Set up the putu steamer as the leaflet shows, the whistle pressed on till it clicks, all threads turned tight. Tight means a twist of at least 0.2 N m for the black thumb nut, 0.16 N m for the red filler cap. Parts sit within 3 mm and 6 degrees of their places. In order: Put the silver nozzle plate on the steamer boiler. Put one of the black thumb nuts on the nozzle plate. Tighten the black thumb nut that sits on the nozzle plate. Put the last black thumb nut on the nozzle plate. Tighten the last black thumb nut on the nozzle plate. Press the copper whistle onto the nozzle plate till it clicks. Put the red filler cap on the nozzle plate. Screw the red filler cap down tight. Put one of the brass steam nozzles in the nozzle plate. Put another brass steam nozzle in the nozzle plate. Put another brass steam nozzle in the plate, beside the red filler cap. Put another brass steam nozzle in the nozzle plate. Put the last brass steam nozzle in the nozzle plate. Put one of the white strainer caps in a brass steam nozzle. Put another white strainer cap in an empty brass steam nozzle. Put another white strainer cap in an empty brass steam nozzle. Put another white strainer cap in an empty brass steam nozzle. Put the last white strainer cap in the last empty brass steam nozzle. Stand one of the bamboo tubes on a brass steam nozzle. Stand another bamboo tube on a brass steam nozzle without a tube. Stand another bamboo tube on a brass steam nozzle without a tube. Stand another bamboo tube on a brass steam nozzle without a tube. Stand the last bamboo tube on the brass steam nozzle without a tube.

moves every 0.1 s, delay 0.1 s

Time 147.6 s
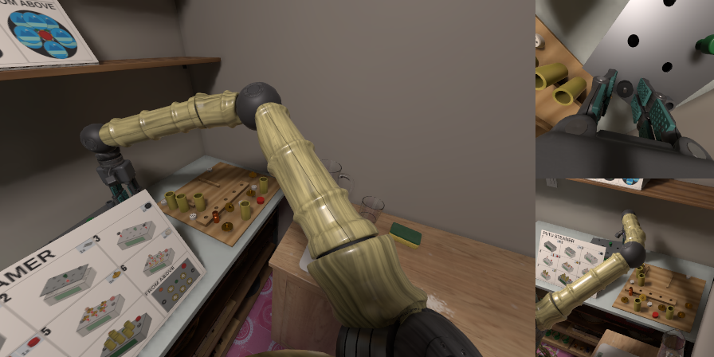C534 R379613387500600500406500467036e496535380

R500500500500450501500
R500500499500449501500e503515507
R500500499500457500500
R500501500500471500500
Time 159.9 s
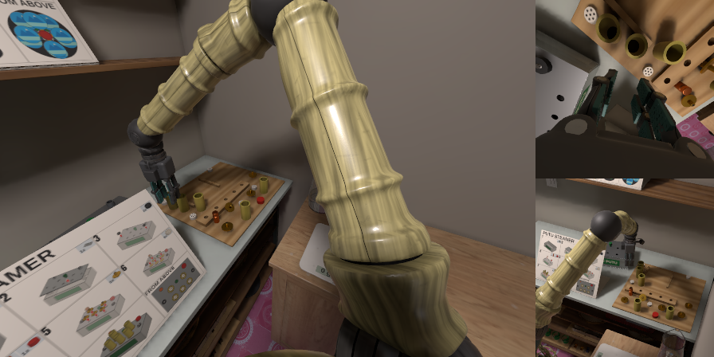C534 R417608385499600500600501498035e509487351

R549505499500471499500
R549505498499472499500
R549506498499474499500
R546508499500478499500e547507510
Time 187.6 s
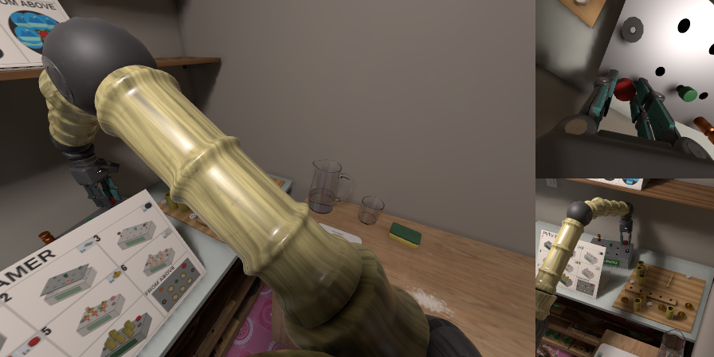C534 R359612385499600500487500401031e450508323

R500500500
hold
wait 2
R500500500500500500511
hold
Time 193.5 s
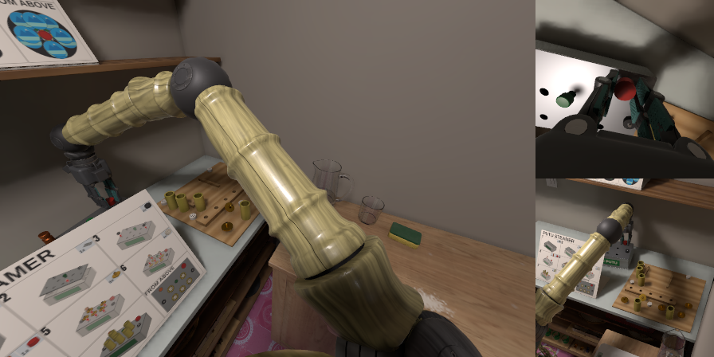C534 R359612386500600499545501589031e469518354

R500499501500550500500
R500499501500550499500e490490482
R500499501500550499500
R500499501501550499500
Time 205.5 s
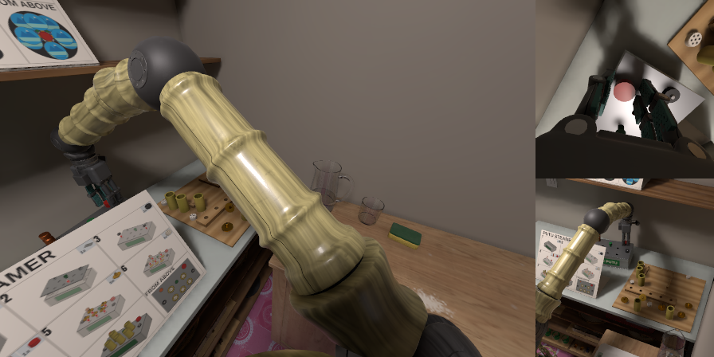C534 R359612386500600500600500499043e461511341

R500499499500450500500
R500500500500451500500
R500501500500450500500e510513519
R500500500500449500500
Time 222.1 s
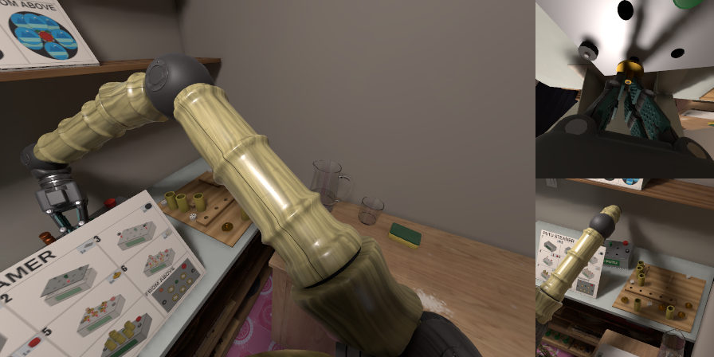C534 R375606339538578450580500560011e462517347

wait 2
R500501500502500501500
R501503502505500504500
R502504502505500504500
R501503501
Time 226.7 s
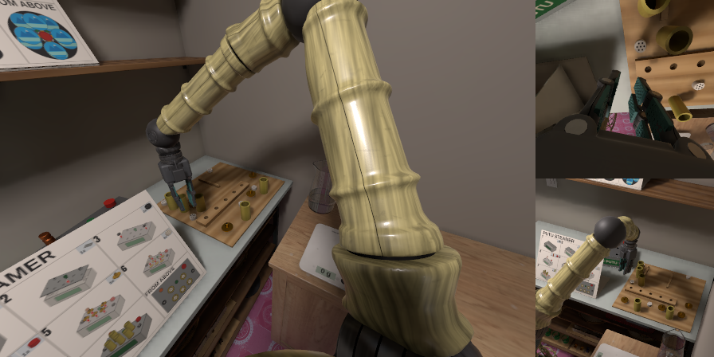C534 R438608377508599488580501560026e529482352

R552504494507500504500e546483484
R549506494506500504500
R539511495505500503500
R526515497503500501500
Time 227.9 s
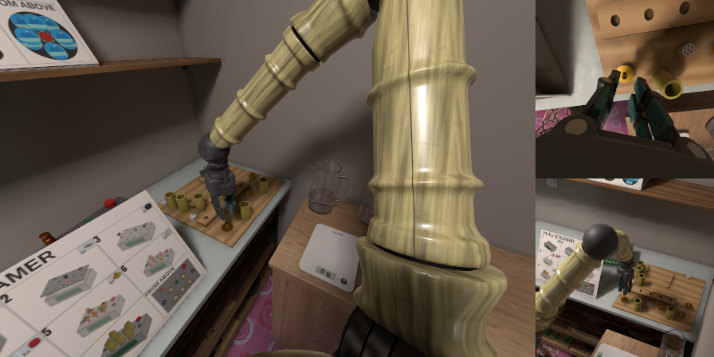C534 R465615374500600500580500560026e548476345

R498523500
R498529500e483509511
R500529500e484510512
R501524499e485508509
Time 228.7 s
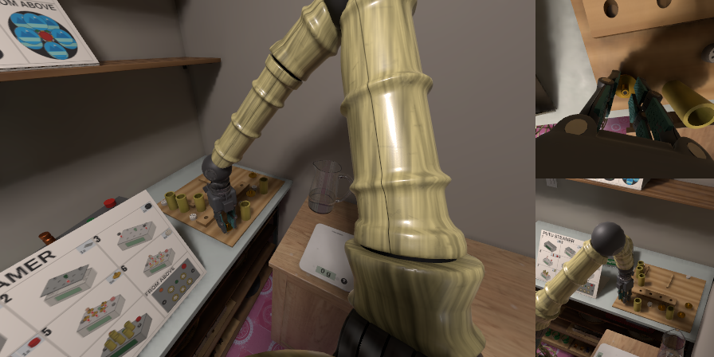C534 R464631374500600499580500560026e537482352

R500499500501500500474
hold
hold
hold
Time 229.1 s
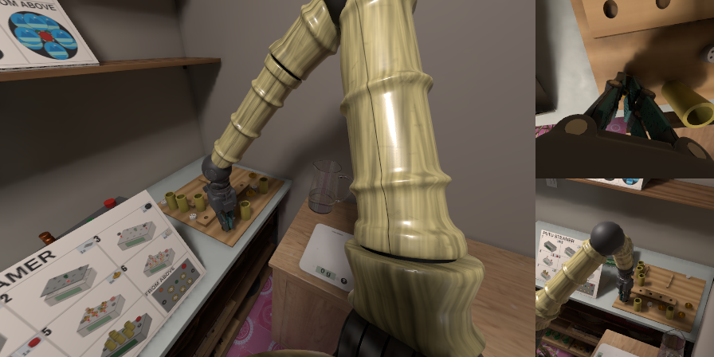C534 R464631374500600500580500560005e537481351

hold
hold
R497490500
R492480501
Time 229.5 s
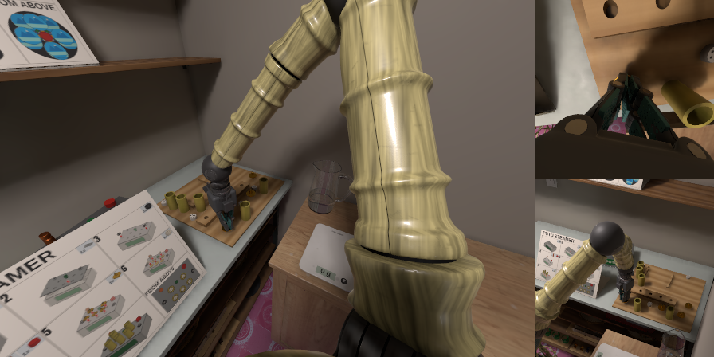C534 R464629374500600500580500560005e537481350

R479477503500501500500
R465479505499502500500
R456480507499502500500e481503502
R454479508500503500500e478503502
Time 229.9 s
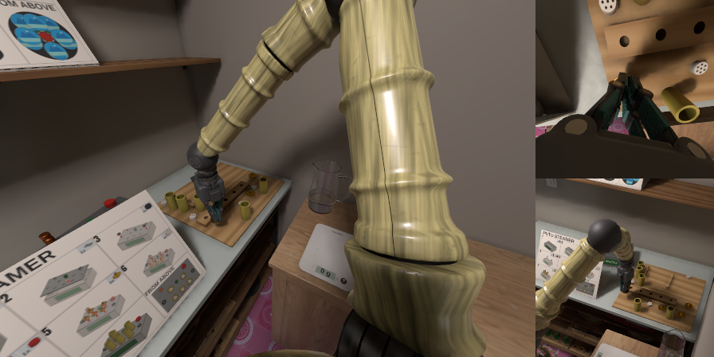C534 R453621376501600500581500559005e535480349

R455478507500503501500
R454478507500503501500
R453478507500504501500
R453479506500504500500
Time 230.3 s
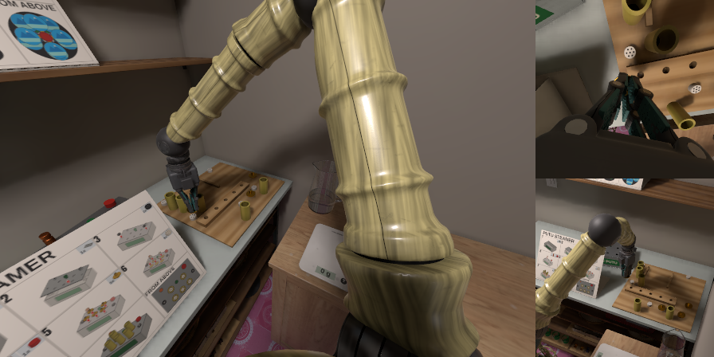C534 R433611380500600499584500555005e524481349

R453481503501503500500e470505496
R452482499501503501500
R452485493500504501500
R452487487500504501500
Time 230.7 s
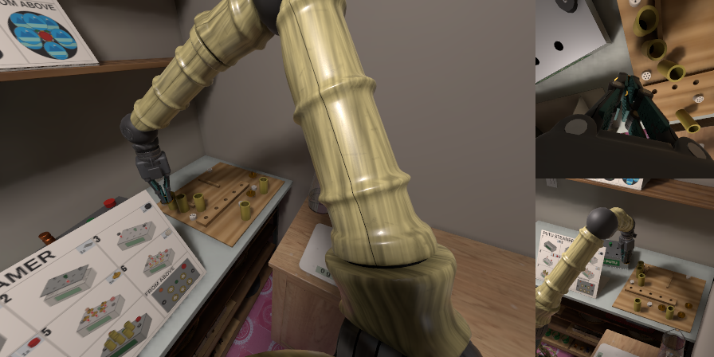C534 R412603380500600500587500550005e510483347

R452491481500503500500e464506488
R453494477500503500500e464506487
R456498474500503501500e465506485
R458500470500503501500e467506484
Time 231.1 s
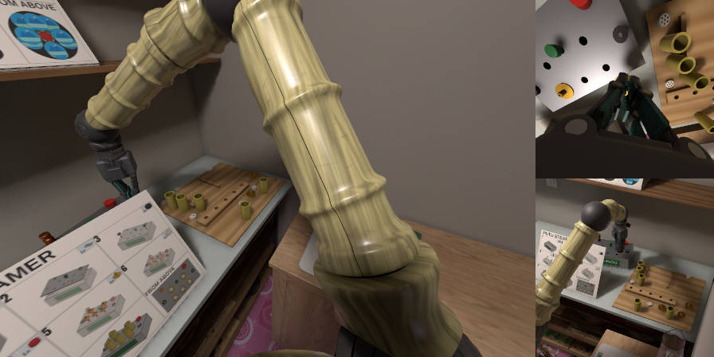C534 R389599370500600499589500545005e490486340

R459500469501503500500e467507483
R458499469500504500500
R458501470500503501500
R460504471500502501500
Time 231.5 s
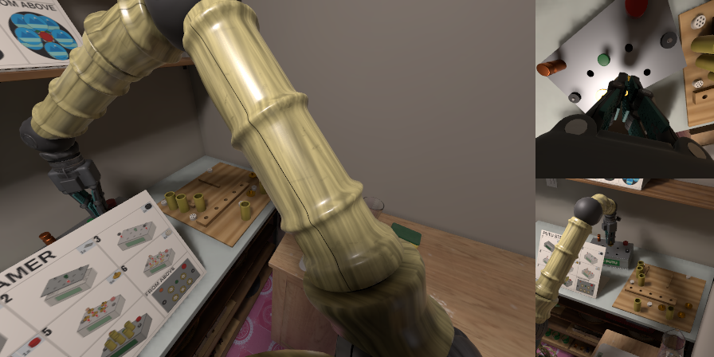C534 R370599357501600500592500540005e475490332

R468512476500502501500
R476520482500502501500
R488522491
R496517498e493509504
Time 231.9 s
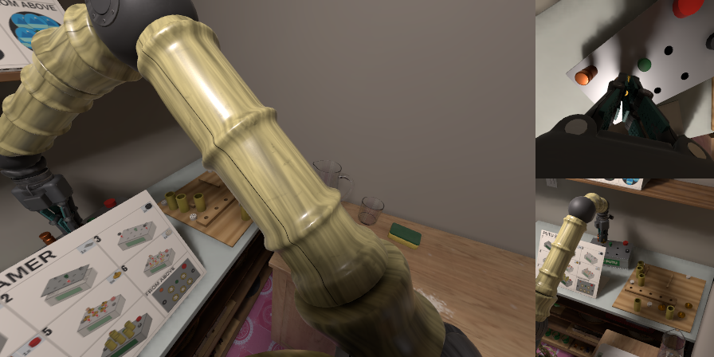C534 R360607349500600500593500538005e464496327

R500509500
R501502500
hold
hold
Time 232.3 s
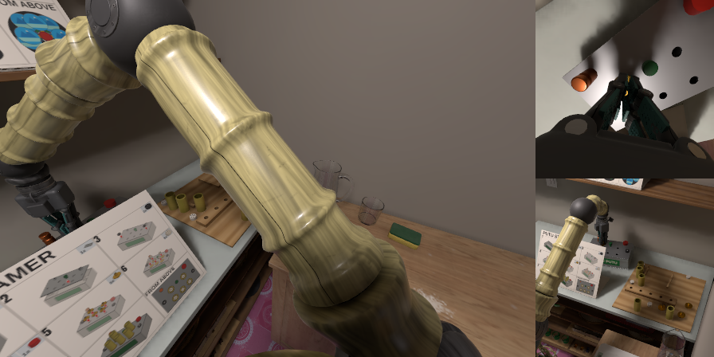C534 R359609349500600500593500538005e464497328

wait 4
R500500500
hold
hold
hold
R500500499
R501502499500500499500
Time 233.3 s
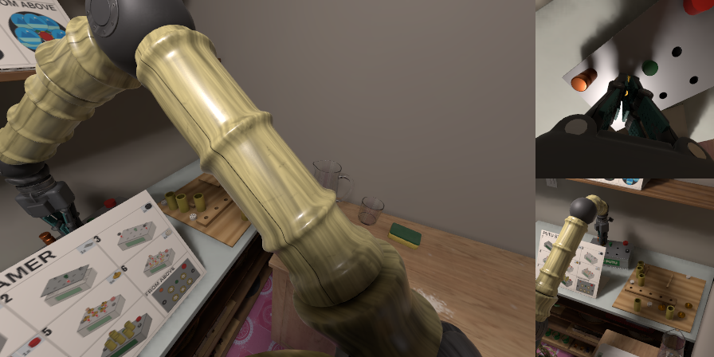C534 R359609349500600500593500538005e464497328

R501503499
R500504499
R500504499
R500505500
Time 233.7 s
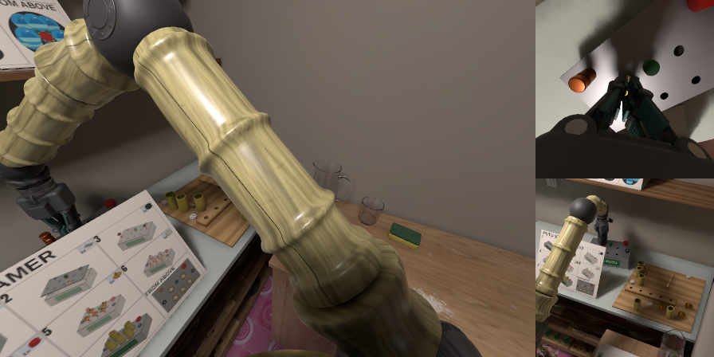C534 R359611348501600500593500538005e463497328

R500505500
R500505500
R500504500
R500504499
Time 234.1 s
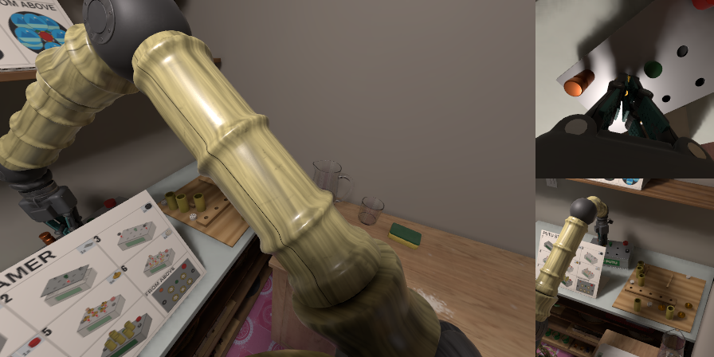C534 R359613348500600500593500538005e462499328

R500503499
hold
hold
R500500500500500500500
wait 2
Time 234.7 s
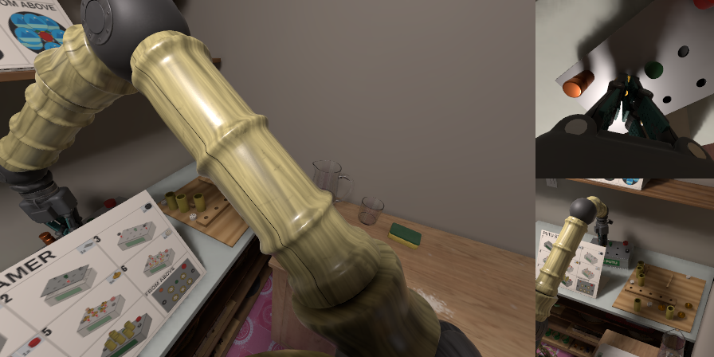C534 R359613348500600500593500538005e462498328

hold
R500500500500500500514
hold
hold
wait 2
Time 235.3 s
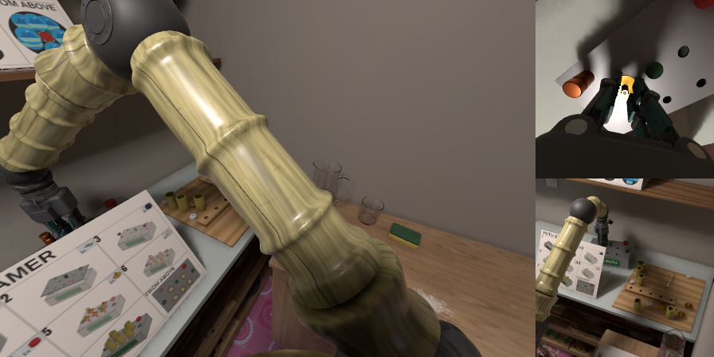C534 R359614348500600500593500538020e462498328

hold
R500489500
R502479501500500500506
R510476506
R520481513500499500500
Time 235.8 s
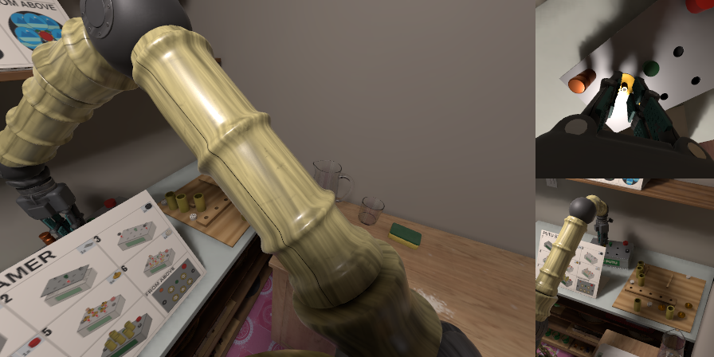C534 R360608349500600500593500538025e465495328

R531491523499498500500
R540498530499498500500e533490522
R544502533500497500500e535491523
R545502533e534492521
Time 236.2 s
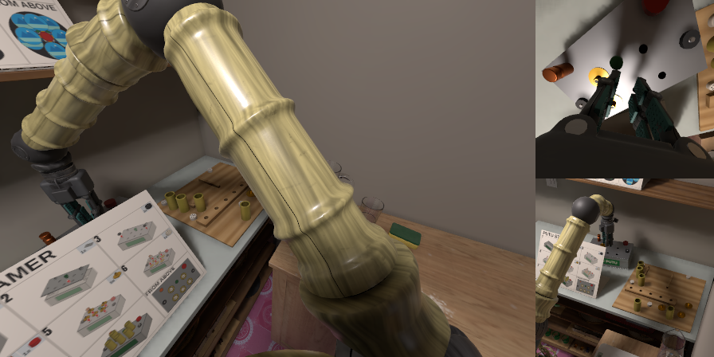C534 R372604358500600500592500540026e475491333

R544502531500497499500e534493519
R544501531500497499500e534494518
R545502532500497499500e535495518
R545502531500497500500e535496517
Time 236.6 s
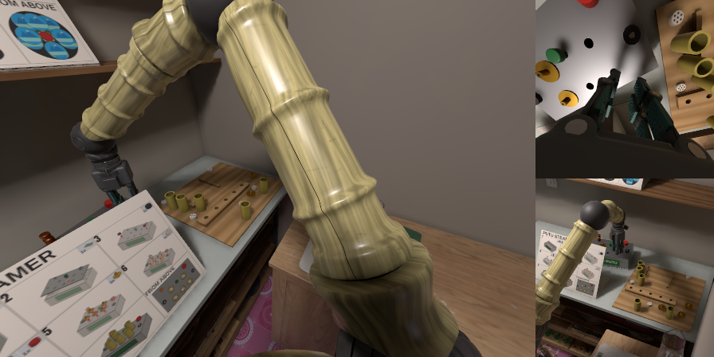C534 R394605374500600500590500544026e495487344

R545502530500497500500e536496516
R546501529500497499500e536497515
R547502528500497499500e537498514
R547502527501497500500e538499512
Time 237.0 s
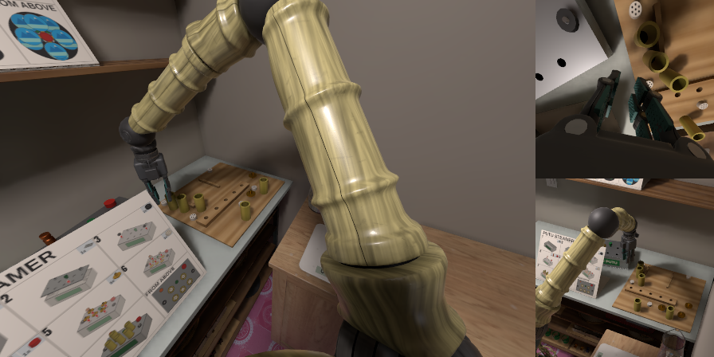C534 R412607386500600500588500548026e507486350

R547502526501497500500e539500511
R548501525500497499500e538501510
R548502525500497499500e538502509
R548502526500497499500e539503509
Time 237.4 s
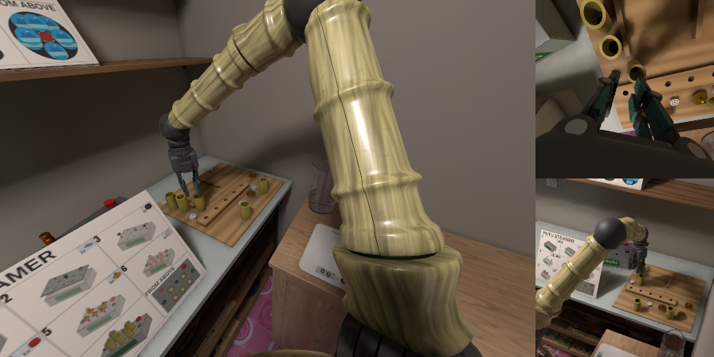C534 R433608397499600500585501552026e525486355

R548502526500497499500e539504508
R548502525500497499500e538505507
R547502525500497500500e538505505
R548501526500497500500e538506504
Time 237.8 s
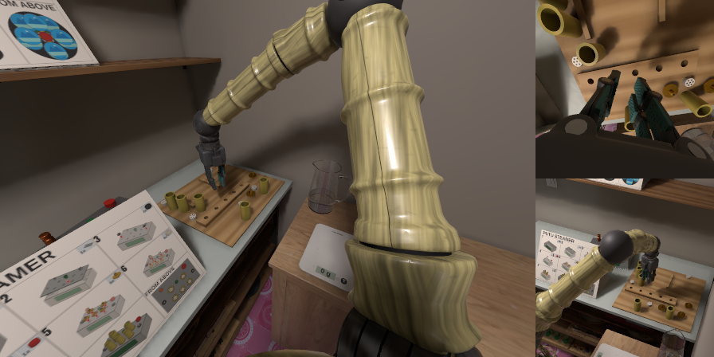C534 R457609410500600500582501557026e547489359

R548502526e537508504
R546504524501498499500e535510504
R536511519501498499500
R524515513
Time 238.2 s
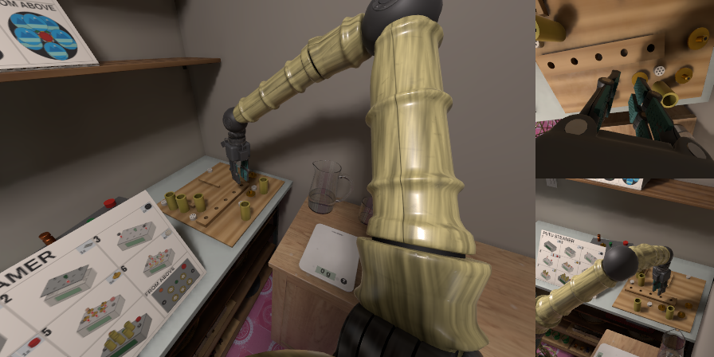C534 R478611421499600500580501560026e562493361

R511510506
hold
hold
hold
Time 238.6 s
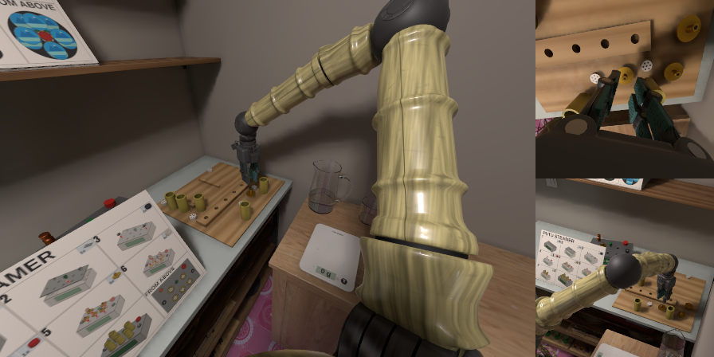C534 R482615424500600500580500560026e564494362

R499500500
hold
hold
hold
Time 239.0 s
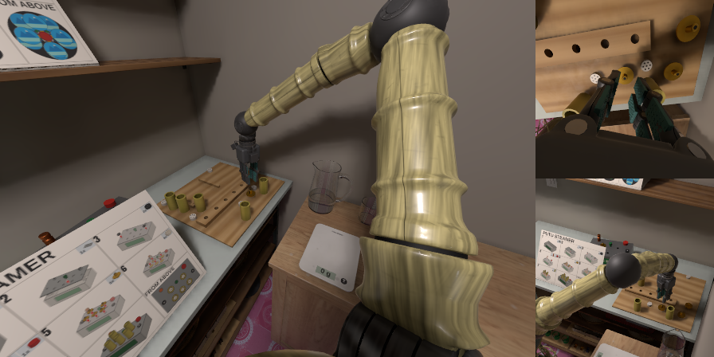C534 R482615424500600500580500560026e563494362

hold
R500511499
R501522499
R501529499
R500530499e494512512
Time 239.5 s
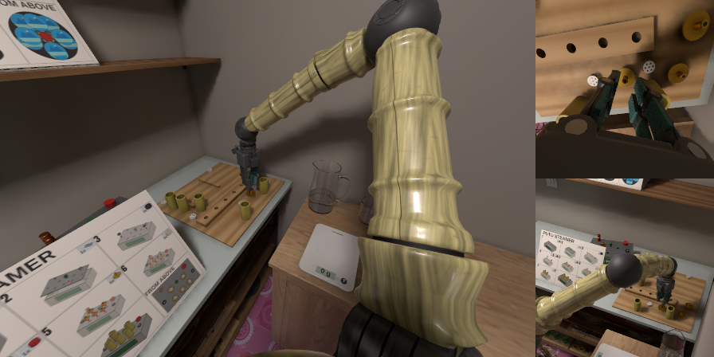C534 R482621423500600500580500560026e562495364

R500524499
R500517500
R500508499
R499502499
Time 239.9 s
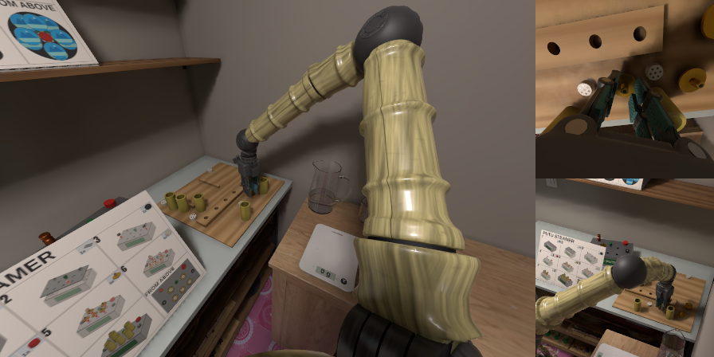C534 R482631423500600500580500560026e559500368

hold
R500499500500500500474
hold
hold
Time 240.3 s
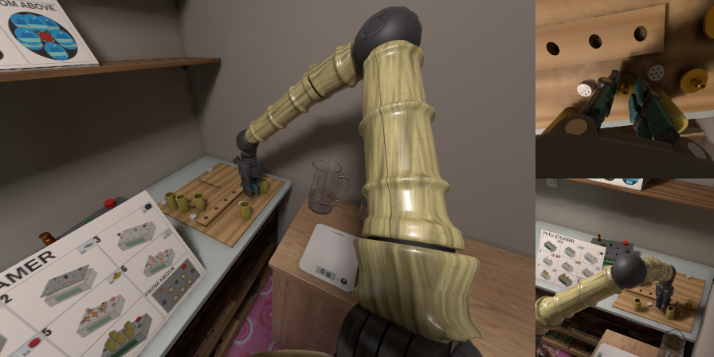C534 R482631423500600500580500560021e559500368

hold
hold
hold
R496490498
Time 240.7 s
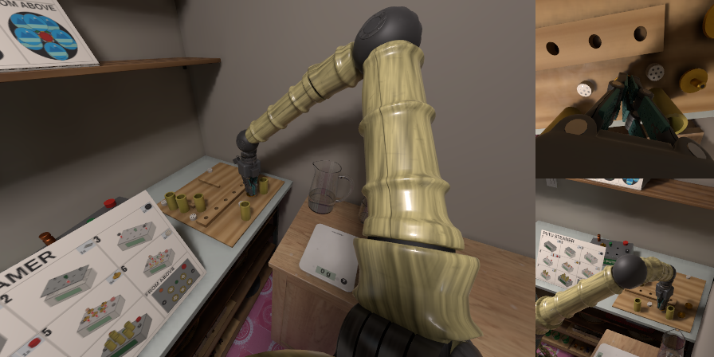C534 R482631423500600500580500560005e559500368

R490480495
R477478489
R465482483e479491495
R456483481e473492495
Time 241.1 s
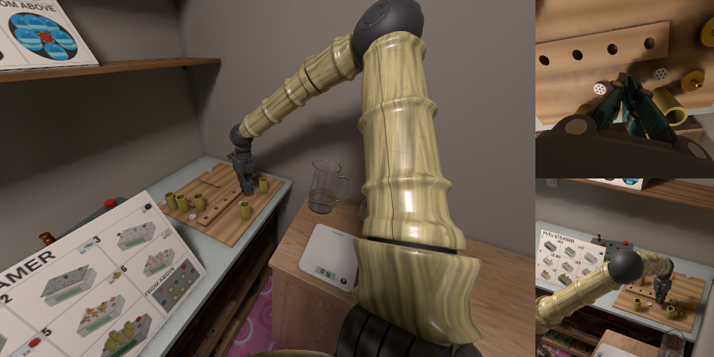C534 R475624420500600500580500560005e556496366

R454483480
R454482479
R454482479
R454482479e471494494
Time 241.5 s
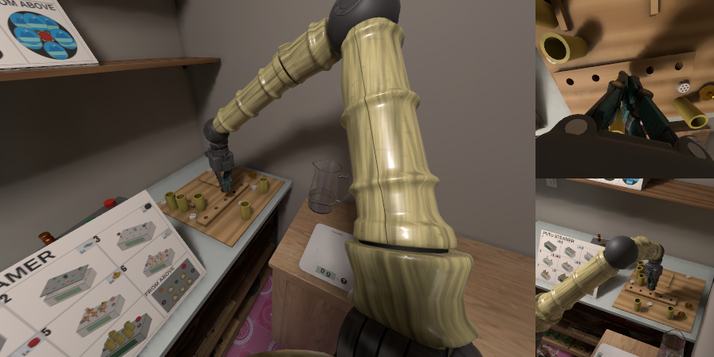C534 R453615410500600500580499560005e539491361

R453482479
R453484480
R453486479
R452488478e468499493
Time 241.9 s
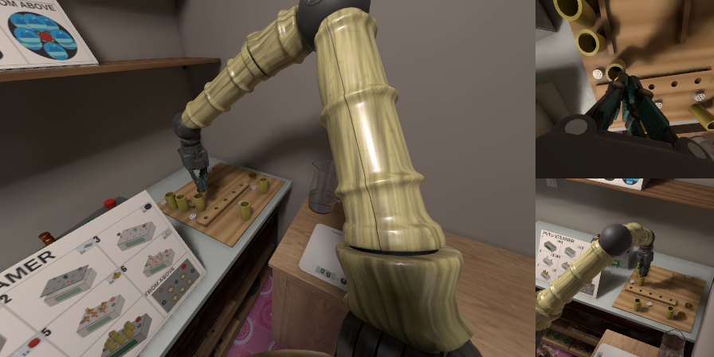C534 R432608401500600500580500560005e524488357

R452490478
R452493479
R451495478
R451497478e464507492
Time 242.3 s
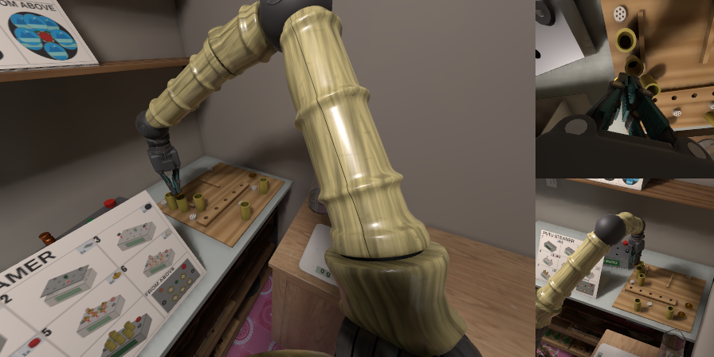C534 R414605393501600500580499560004e512489355

R452498478500499501500
R452500478
R451500478
R450500477
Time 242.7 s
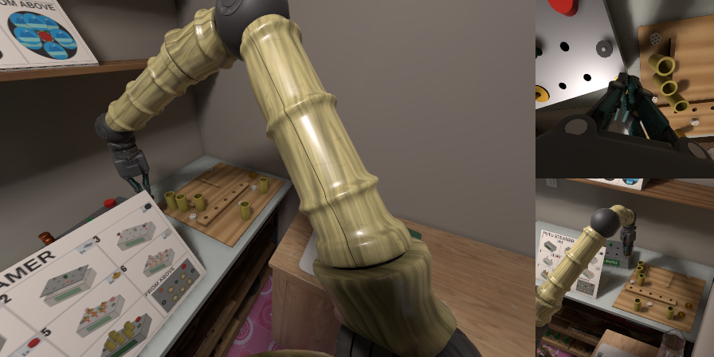C534 R392604383500600500580500561004e495492350

R452500479e464514490
R458503481
R465505484
R476509489
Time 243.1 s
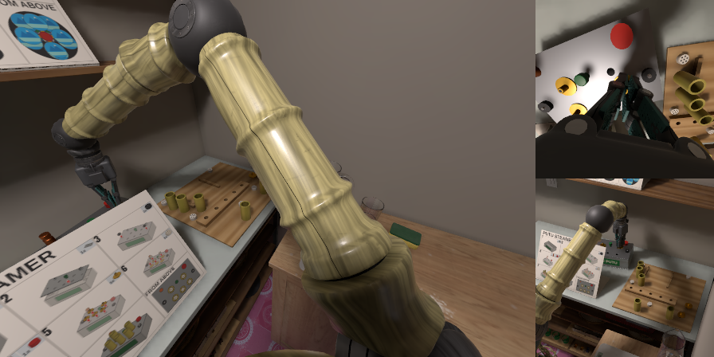C534 R371605374500600500580500560004e476499344

R487511494
R496508498
hold
R500499499500500500500
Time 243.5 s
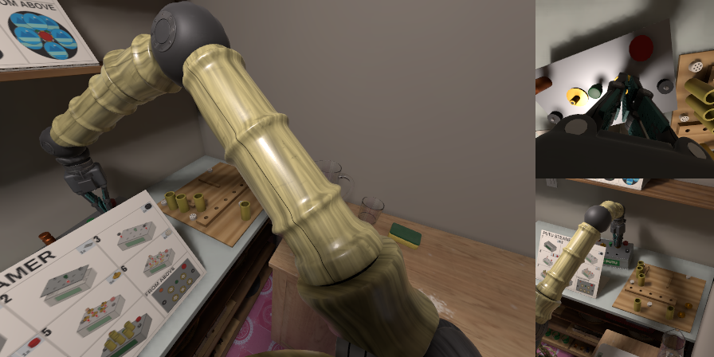C534 R367609372500600500580500560004e472502343

hold
R500500500
hold
hold
hold
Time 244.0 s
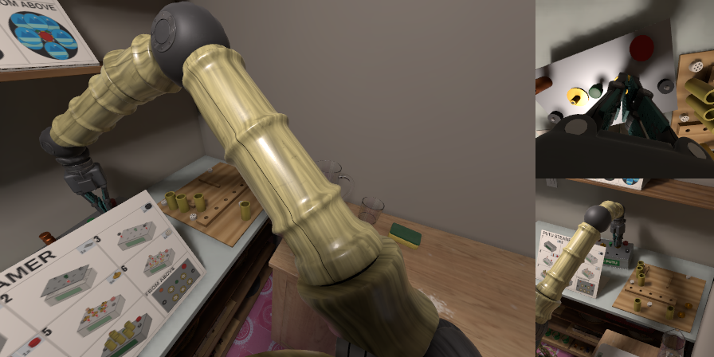C534 R367609372500600500580500560004e472502343

hold
R501500500
R501502500
R501504500
R500505500
R500505500
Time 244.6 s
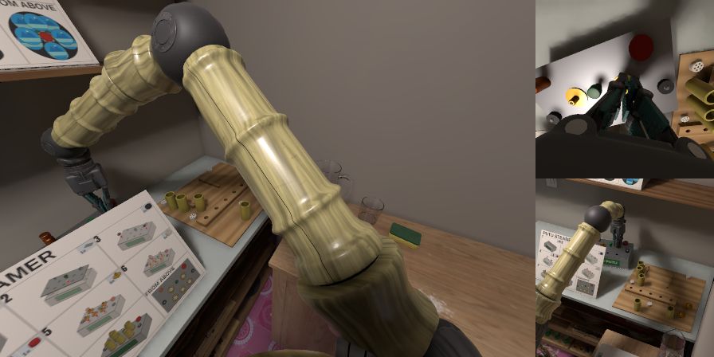C534 R367610372500600500580500560004e472502343

R500505500
R500504499
R500504499
R500504500
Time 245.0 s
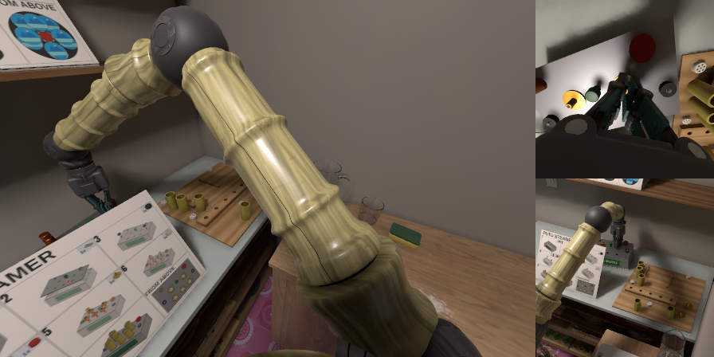C534 R367612372500600500580500560004e471503344

R500505500
R500506500
R500500500
hold
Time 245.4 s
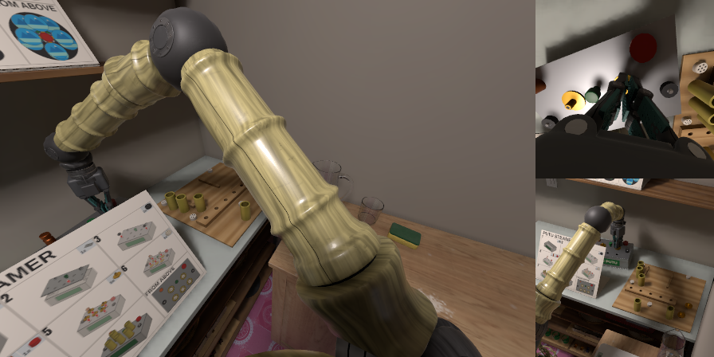C534 R367612372500600500580500560004e471503344

hold
hold
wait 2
R500500500500500500514
hold
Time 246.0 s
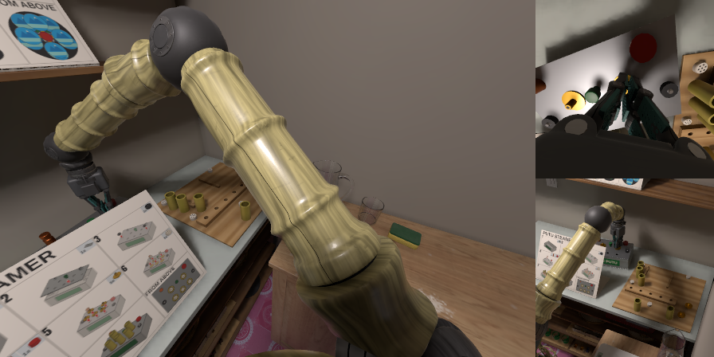C534 R367612372500600500580500560004e471503344

hold
R500500500
hold
hold
R500492500
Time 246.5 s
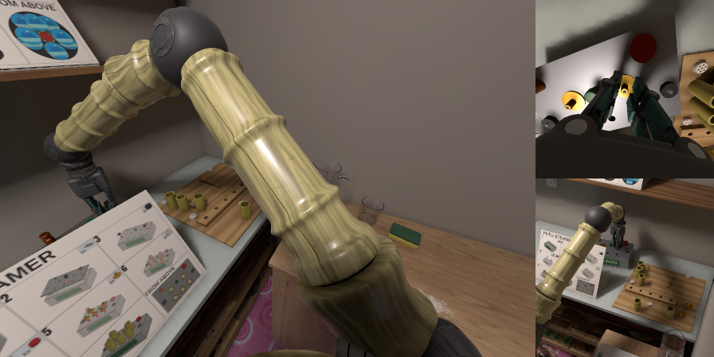C534 R367613372500600500580500560020e471503344

R502484501500500500506
R509481507
R518483514
R530491523
